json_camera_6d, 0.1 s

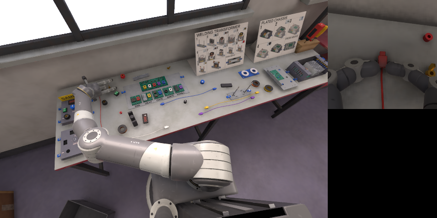R -486 -143 1053, -16 -23 96, 94 -33 8, 8, tips 0 -16 157, 30 119 162, 0 15 160, -30 125 156. Base. Camera 853, 0 -50 -87
{"arm": {"position": [-0.486, -0.143, 1.053], "rotation": [-0.302, -0.914, -0.271, 0.940, -0.333, 0.078], "gripper": 0.008, "thumb": [0.000, -0.016, 0.157], "index": [0.030, 0.119, 0.162], "middle": [0.000, 0.015, 0.160], "ring": [-0.030, 0.125, 0.156]}, "base": [0.000, 0.000, 0.000]}

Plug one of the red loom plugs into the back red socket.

{"arm": {"position": [-0.489, -0.150, 1.035], "rotation": [-0.298, -0.913, -0.279, 0.939, -0.332, 0.084], "gripper": 0.000, "thumb": [0.000, -0.014, 0.155], "index": [0.030, 0.117, 0.164], "middle": [0.000, 0.008, 0.157], "ring": [-0.030, 0.119, 0.162]}, "base": [0.000, 0.000, 0.000]}
